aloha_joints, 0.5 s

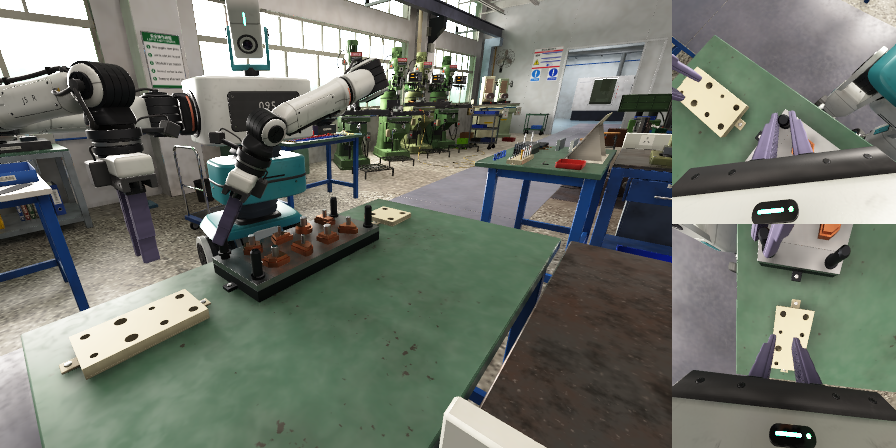R joints 95 77 -86 117 95 -97 -59, 380 -360 954, 0 0 -100, 99 17 0, 30. L joints 104 -9 -108 86 -53 50 134, 299 -211 913, -27 -39 -88, -82 57 0, 19. Torso joints 339. Base. Camera 966 -387 1184, -75 55 -36, 60 80 -2
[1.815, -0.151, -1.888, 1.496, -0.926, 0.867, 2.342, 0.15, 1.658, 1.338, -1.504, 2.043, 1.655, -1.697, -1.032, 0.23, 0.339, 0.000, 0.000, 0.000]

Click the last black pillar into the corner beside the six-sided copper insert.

[1.793, -0.159, -1.908, 1.488, -0.938, 0.847, 2.335, 0.00, 1.658, 1.338, -1.504, 2.041, 1.654, -1.696, -1.034, 0.23, 0.339, 0.000, 0.000, 0.000]
